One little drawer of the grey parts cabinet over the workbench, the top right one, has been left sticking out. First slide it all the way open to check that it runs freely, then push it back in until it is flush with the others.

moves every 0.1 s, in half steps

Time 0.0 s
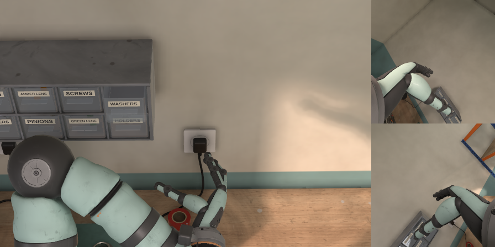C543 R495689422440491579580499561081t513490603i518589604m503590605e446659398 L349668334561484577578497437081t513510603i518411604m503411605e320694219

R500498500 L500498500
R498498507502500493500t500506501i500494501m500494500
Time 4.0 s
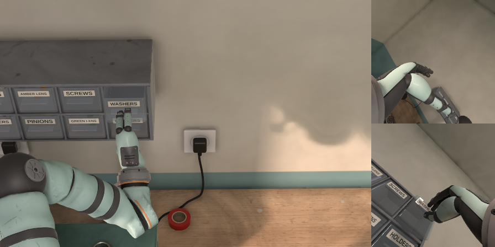C543 R463720487490508599499400508010t513528605i518551606m504550606e428688417 L349668335561484577578497437081t513510603i518411604m503411605e320694219

R502496518t500506500i500494500m500494500
R501496508t500506500i500494500m500494500
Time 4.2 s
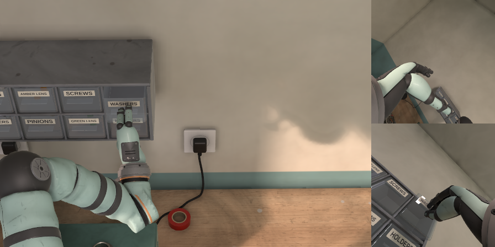C543 R463720490490508599499400508005t513531605i518549606m504548606e430687417 L349668335561484577578497437081t513510603i518411604m503411605e320694219

R501496502t500505500i500494500m500495500
Rt501509497i500495498m500497498
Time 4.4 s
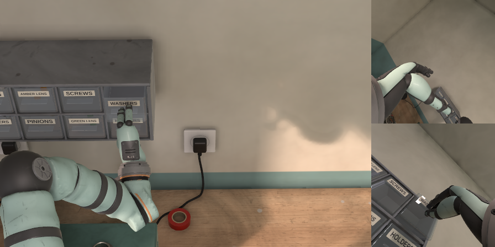C543 R463720490490508599499400508001t513533605i518546606m503546606e430687418 L349668335561484577578497437081t513510603i518411604m503411605e320694219

Rt503523489i499487493m501492495
Rt505534479i498480488m501488492
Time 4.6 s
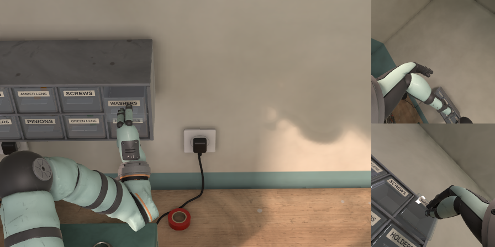C543 R463720490490508599499400508000t513534605i518544605m504545606e430687418 L349668334561484577578497437081t513510603i518411604m503411605e320694219

Rt506536477i498478487m501487492
Rt505536477i497478487m500486492
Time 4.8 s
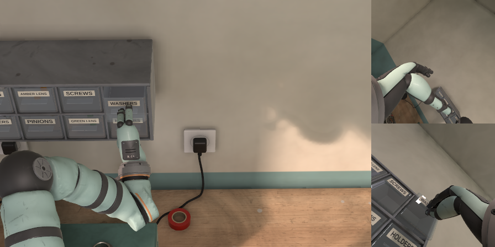C543 R463720491490508599500400508000t513535604i518544605m504544605e430687418 L349668335561484577578497437081t513510603i518411604m503411605e320694219

hold
hold
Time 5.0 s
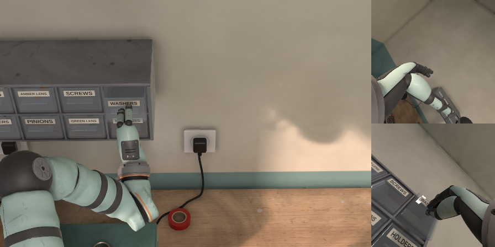C543 R463720491490508599499400508000t512535604i518544605m504544605e430687418 L349668335561484577578497437081t513510603i518411604m503411605e320694219

R503496495
hold
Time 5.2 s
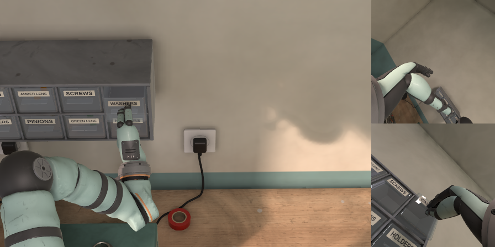C543 R463720490490508599499400508000t513535604i518544605m505544605e430687418 L349668335561484577578497437081t513510603i518411604m503411605e320694219

R501496496
hold
hold
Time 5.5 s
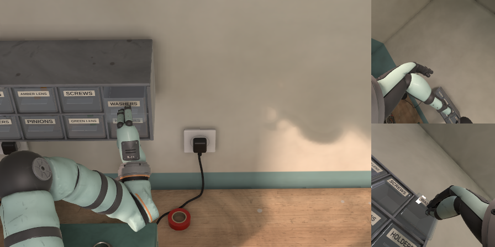C543 R463720490490508599499400508000t513535604i518544605m505544605e430687418 L349668335561484577578497437081t513510603i518411604m503411605e320694219

R502496480
R502496461
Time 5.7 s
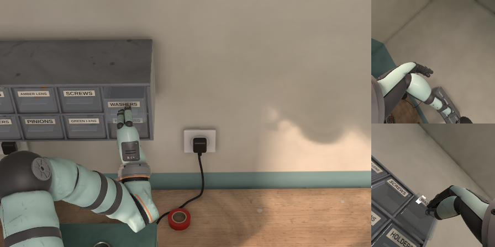C543 R463720489490508599499400508000t513535604i518544605m505544605e429687417 L349668335561484577578497437081t513510603i518411604m503411605e320694219

R501496443
R501496430
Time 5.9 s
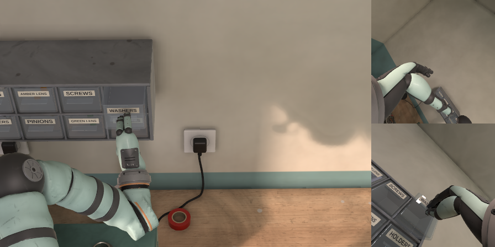C543 R463720483490509599499400508000t513535604i518544605m505544605e426688416 L349668335561484577578497437081t513510603i518411604m503411605e320694219

R502496428
R501496432
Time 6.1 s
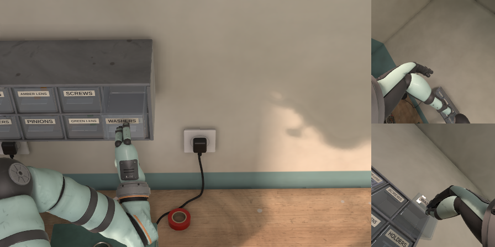C543 R463720475490509599499400509000t513535604i518544605m505544605e421690415 L349668335561484577578497437081t513510603i518411604m503411605e320694219

R502496447
R500496462
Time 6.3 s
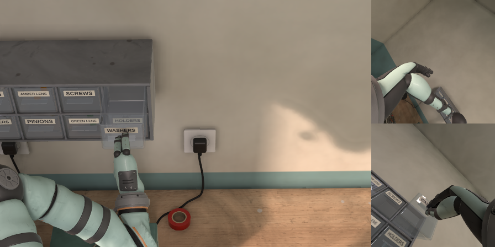C543 R463720470490509599499400509000t513535604i518544605m505544605e417693415 L349668335561484577578497437081t513510603i518411604m503411605e320694219

R501496477
R500496487
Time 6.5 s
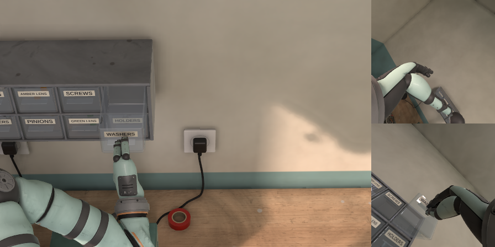C543 R463720468490509599500400508000t513535604i518544605m505544605e416694415 L349668335561484577578497437081t513510603i518411604m503411605e320694219

R500496487
hold
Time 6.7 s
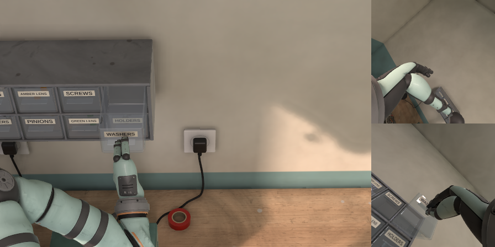C543 R463720468490508599500400508000t513535604i518544605m505545606e416694415 L349668335561484577578497437081t513510603i518411604m503411605e320694219

hold
R500496506
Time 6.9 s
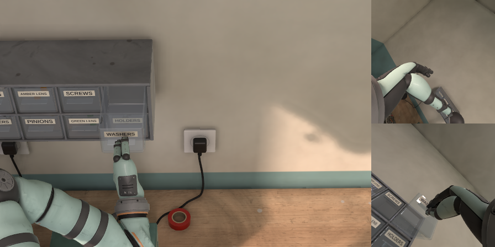C543 R463720468490508599500400508000t513535604i518544605m505545606e416694415 L349668335561484577578497437081t513510603i518411604m503411605e320694219

R500496525t507535477
R500496552
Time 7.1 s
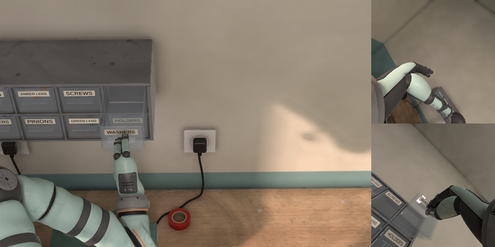C543 R463720470490508599499400508000t513535604i518544605m505544605e418693415 L349668334561484577578497437081t513510603i518411604m503411605e320694219

R501496573
R500496584
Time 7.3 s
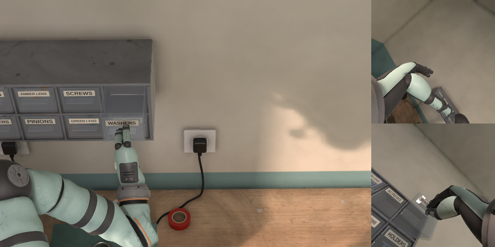C543 R463720478490508599500400508000t513535604i518544605m505544605e423689416 L349668334561484577578497437081t513510603i518411604m503411605e320694219

R500496584
R501496573
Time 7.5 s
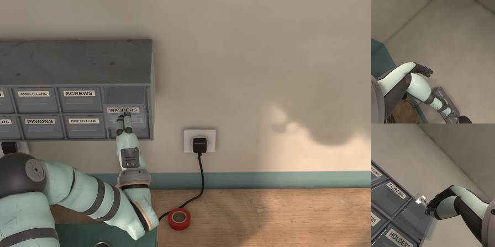C543 R463720488490508599500400508000t513535604i518544605m505544605e429687417 L349668335561484577578497437081t513510603i518411604m503411605e320694219

R500496559
R500496544
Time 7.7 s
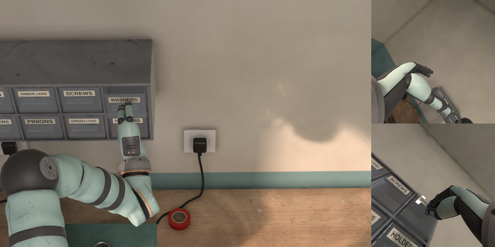C543 R463720495490508599500400508000t513535604i518544605m505544605e433687418 L349668335561484577578497437081t513510603i518411604m503411605e320694219

R501496529
R501496515
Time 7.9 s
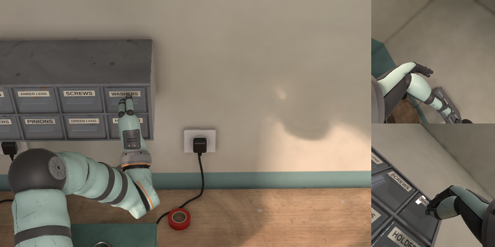C543 R463720499490508599499400508000t514535604i518544605m505544605e436687419 L349668335561484577578497437081t513510603i518411604m503411605e320694219

R501496504
R501496504
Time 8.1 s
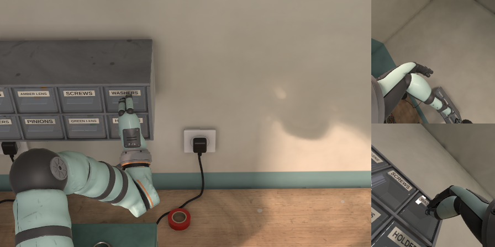C543 R463720499490508599499400508000t514535604i518544605m505544605e436688419 L349668334561484577578497437081t513510603i518411604m503411605e320694219

hold
Rt506536477i498479489
hold
Rt504529485i498484492m499489494
R501496502t501510496i500494497m499496498
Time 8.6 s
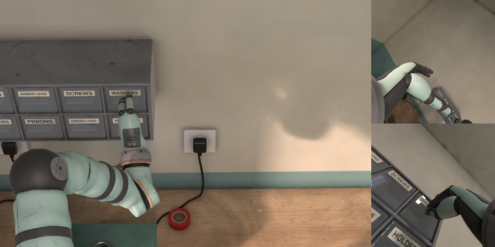C543 R463720499490508599499400508000t513534605i518543605m505544605e436688419 L349668334561484577578497437081t513510603i518411604m503411605e320694219

Rt500499500i500501500m500501500
Rt500499500i500502500
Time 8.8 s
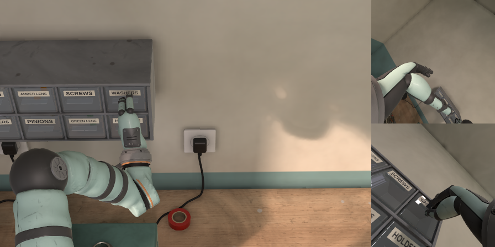C543 R463720499490508599499400508000t513532605i518544605m505545605e436687419 L349668334561484577578497437081t513510603i518411604m503411605e320694219

Rt500499500i500502500m501502500
Rt500499500i500502500m501503500
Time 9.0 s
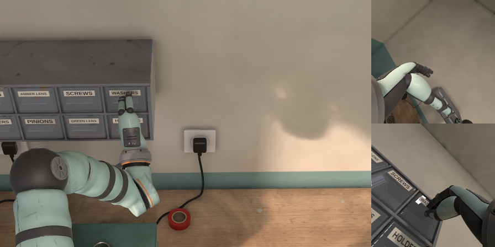C543 R463720499490508599499400508002t513531605i518546605m505546605e436687419 L349668334561484577578497437081t513510603i518411604m503411605e320694219

Rt500495499i500506500m500506500
Rt500488499i500512500m499511500
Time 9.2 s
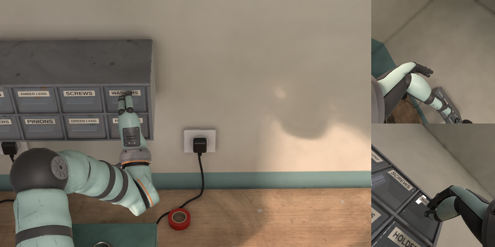C543 R463720500490508599499400508007t513529605i518549605m505549605e436687419 L349668335561484577578497437081t513510603i518411604m503411605e320694219

R503496495t500485499i500516500m499515500
R502496487t500483500i499518500m499517500
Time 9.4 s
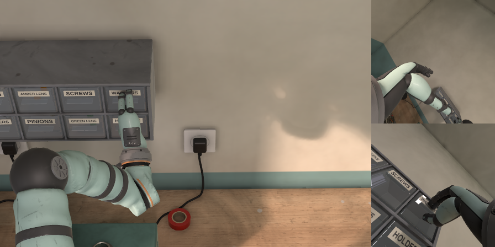C543 R463720499490508599499400508027t513520604i518559605m505559605e436687419 L349668335561484577578497437081t513510603i518411604m503411605e320694219

R501496479t500485500i499516500m499516500
R502496460
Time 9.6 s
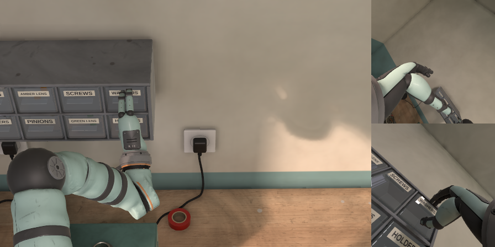C543 R463720497490509599500400508046t513511604i518569605m504569605e435687419 L349668335561484577578497437081t513510603i518411604m503411605e320694219

R499498439i500505500
R499502420
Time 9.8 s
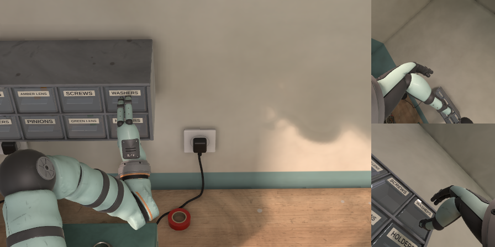C543 R463720489490509599500400509052t513508604i518572605m504572605e431687418 L349668335561484577578497437081t513510603i518411604m503411605e320694219

R502506409
R502512409
